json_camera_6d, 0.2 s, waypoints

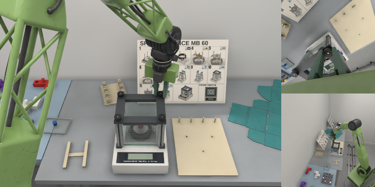R 75 7 951, 1 77 64, 92 24 -31, 24. Base. Camera 814, -1 -77 -64
{"arm": {"position": [0.075, 0.007, 0.951], "rotation": [0.394, -0.591, 0.704, 0.919, 0.242, -0.310], "gripper": 0.024}, "base": [0.000, 0.000, 0.000]}

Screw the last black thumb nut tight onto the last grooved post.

{"arm": {"position": [0.076, 0.008, 0.951], "rotation": [0.291, -0.615, 0.733, 0.957, 0.174, -0.234], "gripper": 0.034}, "base": [0.000, 0.000, 0.000]}
